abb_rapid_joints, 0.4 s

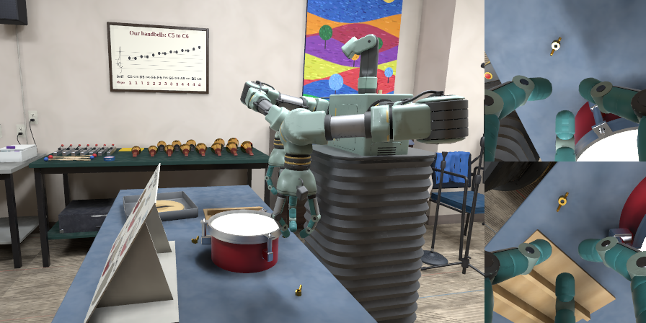R joints 104 0 -107 108 -106 84 -115, 370 76 161, -1 0 -100, 96 26 -1, 28, tips 0 -22 147, 19 11 147, -19 11 146. L joints 101 70 -106 105 -119 100 20, 450 418 164, -1 0 -100, 96 29 -1, 27, tips 0 22 146, 19 -11 147, -18 -11 147. Torso joints 390. Base. Camera 728 1128 462, -20 -96 -18, -98 20 2
T_ROB_R: MoveAbsJ [103.5,-0.4,-106.5,107.6,-105.8,83.6,-114.8], vmax, fine, tool0;
T_ROB_R: g_MoveTo 27.7;
T_ROB_R: Set_thumb [0.0,-21.9,146.6];
T_ROB_R: Set_index [18.8,10.6,146.9];
T_ROB_R: Set_middle [-19.1,11.0,146.4];
T_ROB_L: MoveAbsJ [100.8,69.6,-105.7,104.5,-118.8,100.4,19.9], vmax, fine, tool0;
T_ROB_L: g_MoveTo 27.3;
T_ROB_L: Set_thumb [0.0,22.0,146.4];
T_ROB_L: Set_index [18.7,-10.9,146.7];
T_ROB_L: Set_middle [-18.5,-10.7,146.6];
Set_torso [389.6];
Set_base [0.0,0.0,0.0];

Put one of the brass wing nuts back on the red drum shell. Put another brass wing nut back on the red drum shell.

T_ROB_R: MoveAbsJ [103.3,0.2,-106.8,106.9,-105.6,83.3,-116.2], vmax, fine, tool0;
T_ROB_R: Set_thumb [0.0,-21.7,147.1];
T_ROB_R: Set_index [19.1,10.8,147.0];
T_ROB_R: Set_middle [-19.5,10.9,146.8];
T_ROB_L: MoveAbsJ [100.5,68.5,-105.7,103.3,-118.6,100.3,20.0], vmax, fine, tool0;
T_ROB_L: g_MoveTo 27.4;
T_ROB_L: Set_thumb [0.0,22.3,146.5];
T_ROB_L: Set_index [19.0,-11.1,146.8];
T_ROB_L: Set_middle [-18.7,-11.0,146.8];
Set_base [-13.8,5.0,0.0];
